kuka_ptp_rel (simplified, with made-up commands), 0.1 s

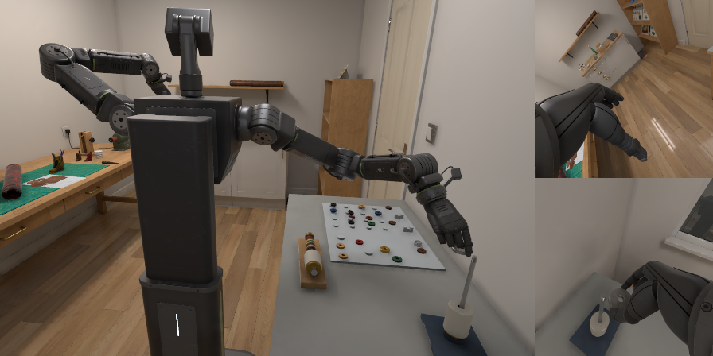R joints 41 52 119 101 -57 -62 29, -170 -697 269, 2 -44 -90, -100 -4 0, 22, tips 13 15 104, 13 62 105, 5 37 55, -8 36 48, -18 35 44. L joints -8 121 30 125 98 -62 52, 443 264 485, 0 0 -100, -100 0 0, 81, tips 13 10 103, 18 -89 104, 3 -89 105, -11 -90 102, -24 -88 86. Torso joints 832. Base. Camera -825 -333 626, 94 12 -31, 13 -99 2

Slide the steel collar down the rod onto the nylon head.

R: PTP_REL {A1 -0.12, A2 0.25, A3 0.06, A4 -0.88, A5 -0.34, A6 0.32, A7 0.60}
R: GRIP(7.3)
